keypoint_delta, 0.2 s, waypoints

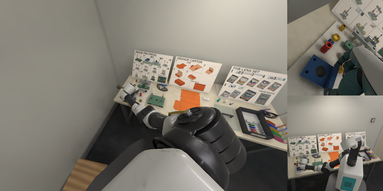R -102 732 608, 0 100 -1, 21 1 98, 32, tips 15 13 124, 14 78 125, 6 44 64, -10 41 58, -21 41 52. Base. Head -41 51. Camera 763, 0 78 63, 100 0 0

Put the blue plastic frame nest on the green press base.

R520439497512500514489500487t502532492i504468491m500501498r500501499l500500500 B500500501 E503498
